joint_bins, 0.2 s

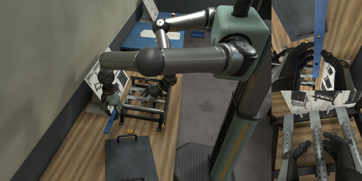R joints 83 -6 -127 105 -79 -51 -55, 467 5 81, 64 -3 -77, -6 -100 0, 35, tips 0 -26 145, 23 26 147, 0 26 146, -23 25 147. L joints 102 34 -123 83 -68 16 -42, 578 272 179, -7 0 -100, 100 -1 -7, 17, tips 0 20 144, 23 -15 146, 0 -15 146, -23 -14 146. Torso joints 813. Base. Camera 286 985 933, 18 -76 -62, -97 -23 -1

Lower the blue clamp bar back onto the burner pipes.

150 120 124 142 128 146 145 68 128 128 128 128 128 128 128 128 128 128 128 128 127 128 128 128 129 128 128 6 128 128 128 128 128 128 128 128 128 128 128 128 129 128 128 128
